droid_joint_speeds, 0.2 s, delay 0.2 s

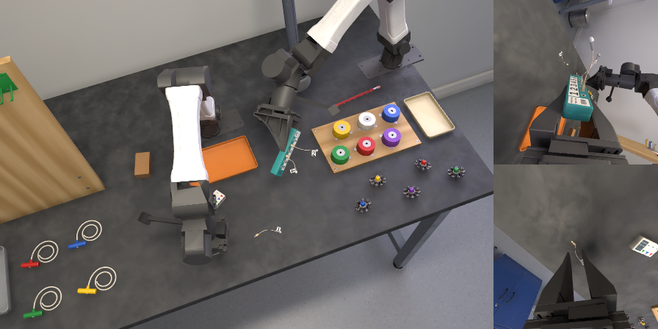R joints -19 23 91 65 88 -83, 397 -457 856, 3 2 -100, -90 44 -1, 21. L joints 78 20 110 -7 122 -90, 289 -163 940, 67 -59 -46, 11 -52 84, 29. Camera 802 -421 1863, -48 14 -87, 38 92 -6

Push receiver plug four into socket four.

[0.00, 0.04, 0.07, -0.11, 0.00, 0.03, 0.72, 0.06, 0.02, 0.18, -0.31, 0.24, -0.27, 0.75]
